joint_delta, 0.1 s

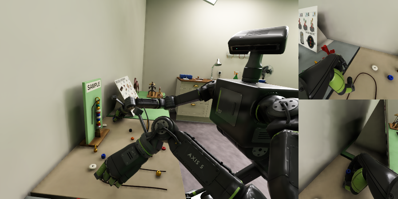R joints 59 27 -52 66 11 -86 121, 686 -315 -3, 51 7 -86, 11 -99 -1, 7, tips 17 30 106, 18 59 108, 7 43 74, -10 40 66, -21 39 60. L joints 50 46 -45 110 30 -83 96, 575 228 68, 34 -37 -87, -75 -67 0, 18, tips 17 -24 107, 17 -71 108, 6 -44 75, -10 -40 66, -21 -39 59. Torso joints 297. Base. Camera 494 584 408, -5 -96 -26, -100 4 6

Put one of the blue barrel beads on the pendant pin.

R501499500501500498500495t500503499i500498499m500500497r500500497l501500497 L500500500500500500500501t501501500i500500500m500500500r499500500l501500501 B500500500
